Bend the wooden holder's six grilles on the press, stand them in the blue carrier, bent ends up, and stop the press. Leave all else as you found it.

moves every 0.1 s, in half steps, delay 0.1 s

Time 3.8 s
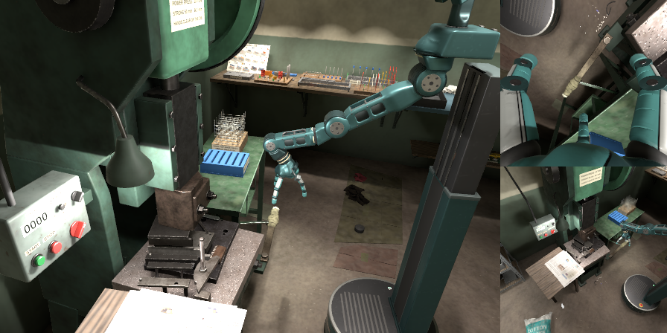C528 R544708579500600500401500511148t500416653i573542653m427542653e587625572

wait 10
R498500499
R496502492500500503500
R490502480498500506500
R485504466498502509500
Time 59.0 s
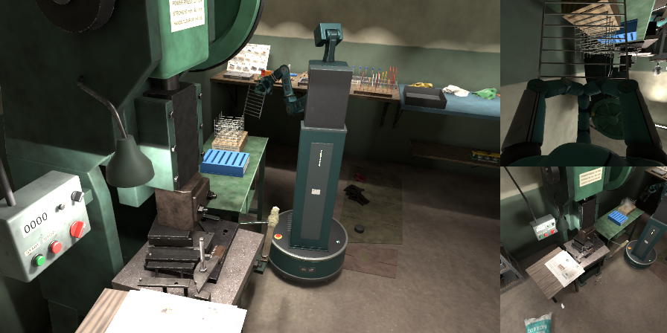C528 R518668822434536434549454426001t500492636i507504637m492505637e580692810

R572486551496528505500
R544492531499518502500
R518496513499508502500
hold
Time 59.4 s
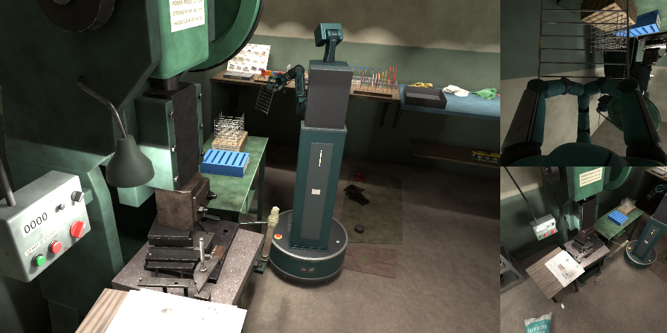C528 R534665834419531450533453418001t500492636i507504637m492505637e593694813

hold
R500500500
hold
hold
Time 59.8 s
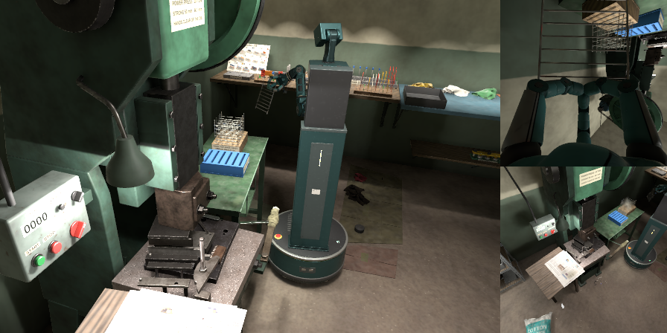C528 R534665834419531450532453418001t500492636i507504637m492505637e594694813

hold
hold
B499500500
B496500500
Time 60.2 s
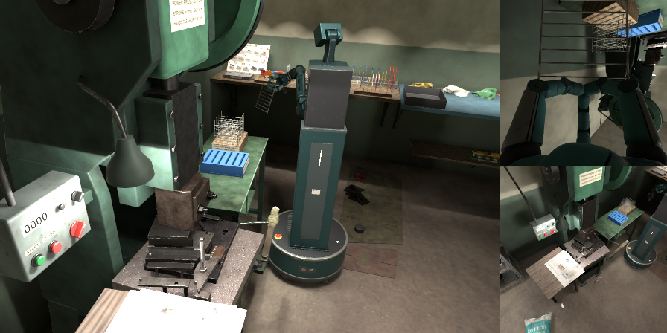C528 R534665834419531450532453418001t500492636i507504637m492505637e594694813

B491500500
B486500500
B481500500
B476500500
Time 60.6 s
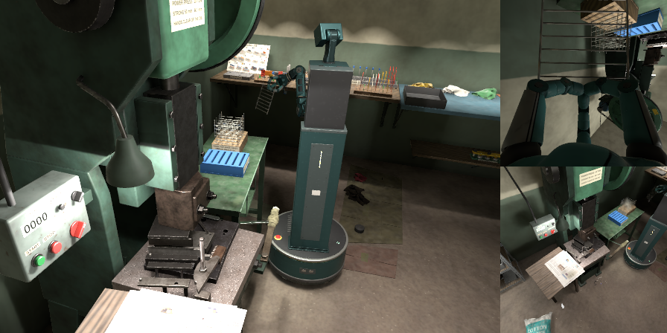C528 R534665831419531450533452418001t500492636i507504637m492505637e594694810

B471500500
B466500500
B461500500
B458500501
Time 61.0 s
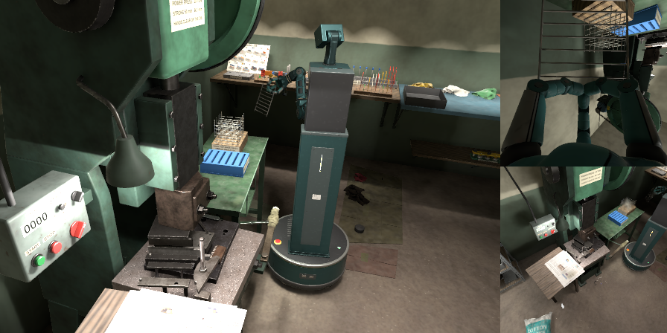C528 R533665819419531450532452418001t500492636i507504637m492505637e592694798

B455500501
B450500500
B446500500
B442500500
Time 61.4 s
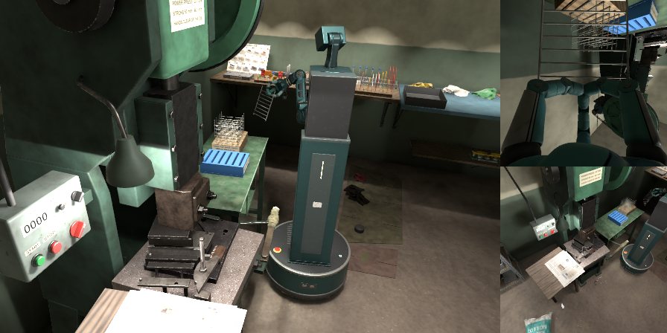C528 R531665799419531450533452418001t500492636i507504637m492505637e590694778

B439500500
B436500500
B434500500
B432500500
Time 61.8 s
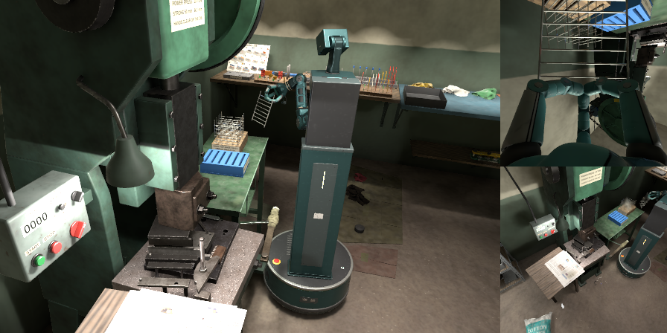C528 R528665776419531450533453418001t500492636i507504637m492505637e587694752

B430500500
B428500500
B427500500
B427500500
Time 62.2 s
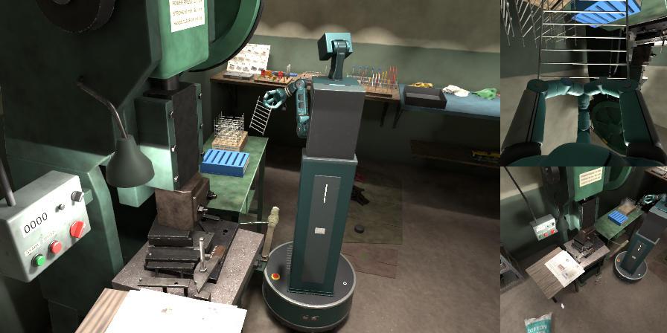C528 R525665742419531450533453418001t500492636i507504637m492505637e584694721

B426500500
B425500500
B425500500
B426500500
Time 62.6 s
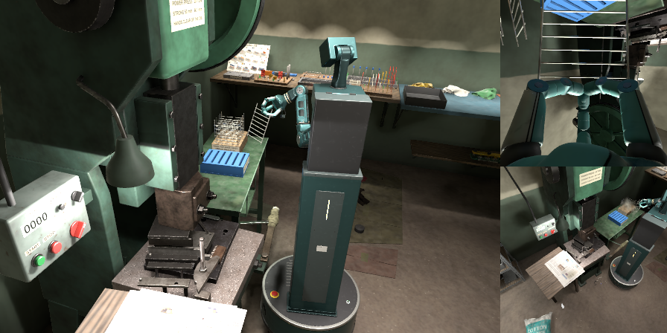C528 R521665710419531450533453418001t500492636i507504637m492505637e581694689

B427500500
B428500500
B430500501
R500500500 B432500501
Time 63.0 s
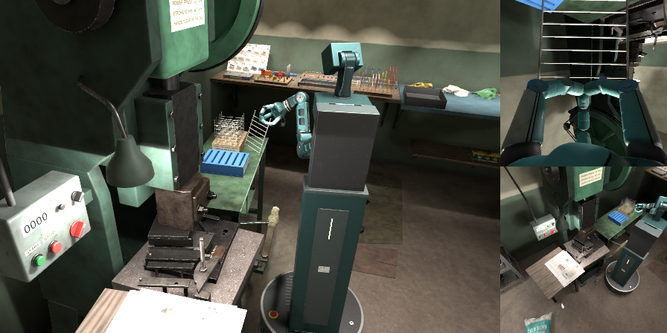C528 R518665678419531450533453418001t500492636i507504637m492505637e577694657

B433500500
B435500500
B439500500
B442500500
